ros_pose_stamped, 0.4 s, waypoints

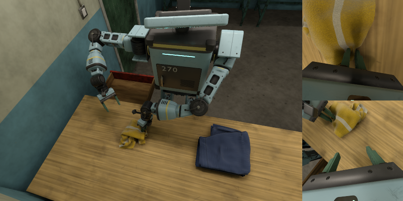R 273 -411 938, 32 40 -86, 78 -63 0, 80. L 342 -185 821, 26 -16 -95, -89 33 -31, 15. Base. Camera 825 108 1893, -55 -23 -80, -26 96 -10
right_pose: {position: {x: 0.2732, y: -0.4106, z: 0.9380}, orientation: {x: -0.870, y: -0.416, z: -0.237, w: 0.114}}
right_gripper: {position: 0.0802}
left_pose: {position: {x: 0.3416, y: -0.1847, z: 0.8212}, orientation: {x: -0.560, y: 0.814, z: -0.144, w: 0.063}}
left_gripper: {position: 0.0151}
base: {forward: 0.0000, left: 0.0000, turn_left: 0.000}

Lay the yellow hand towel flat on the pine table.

right_pose: {position: {x: 0.2732, y: -0.4107, z: 0.9375}, orientation: {x: -0.871, y: -0.416, z: -0.237, w: 0.114}}
left_pose: {position: {x: 0.3480, y: -0.1865, z: 0.8209}, orientation: {x: -0.560, y: 0.814, z: -0.139, w: 0.061}}
left_gripper: {position: 0.0053}
base: {forward: 0.0000, left: -0.0001, turn_left: 0.000}
